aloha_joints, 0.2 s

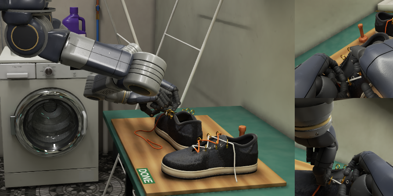R joints 12 71 -120 107 -8 -103 129, 488 -12 112, 65 9 -76, 75 -26 61, 9, tips 18 30 106, 18 64 108, 6 43 74, -10 40 66, -21 39 59. L joints 41 61 -92 102 38 -53 58, 509 20 92, 2 -33 -94, -96 25 -11, 0, tips 18 -39 107, 19 -51 109, 7 -45 63, -10 -43 56, -22 -42 51. Torso joints 583. Base. Camera 113 -1385 526, 22 94 -25, 98 -22 3
[0.722, 1.067, -1.605, 1.787, 0.662, -0.921, 1.014, 0.00, 0.018, -0.039, 0.107, 0.019, -0.051, 0.109, 0.007, -0.045, 0.063, -0.010, -0.043, 0.056, -0.022, -0.042, 0.051, 0.208, 1.233, -2.089, 1.863, -0.148, -1.803, 2.258, 0.10, 0.018, 0.030, 0.106, 0.018, 0.064, 0.108, 0.006, 0.043, 0.074, -0.010, 0.040, 0.066, -0.021, 0.039, 0.059, 0.583, 0.000, 0.000, 0.000]

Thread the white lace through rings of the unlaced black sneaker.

[0.724, 1.065, -1.607, 1.786, 0.661, -0.919, 1.013, 0.00, 0.019, -0.048, 0.103, 0.021, -0.043, 0.103, 0.007, -0.045, 0.063, -0.010, -0.044, 0.056, -0.022, -0.042, 0.051, 0.161, 1.227, -2.052, 1.814, -0.095, -1.831, 2.218, 0.03, 0.018, 0.034, 0.106, 0.019, 0.059, 0.108, 0.006, 0.044, 0.074, -0.010, 0.040, 0.066, -0.021, 0.039, 0.059, 0.584, 0.000, 0.000, 0.000]
